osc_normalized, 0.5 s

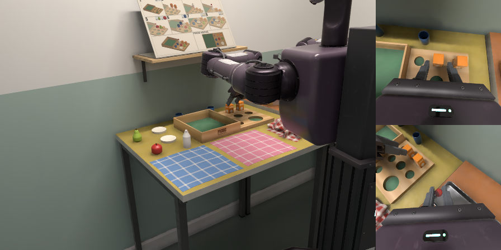R 698 -198 116, 31 57 -76, 87 -49 0, 19. L 667 31 81, 62 15 -77, 23 -97 0, 44. Base. Camera -700 697 539, 89 -28 -35, -31 -95 -6

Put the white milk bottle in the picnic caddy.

[0.002, -0.001, -0.002, 0.000, 0.000, 0.000, 0.82, -0.046, -0.004, 0.055, 0.004, -0.005, 0.000, 0.19, 0.000, 0.000, 0.000]
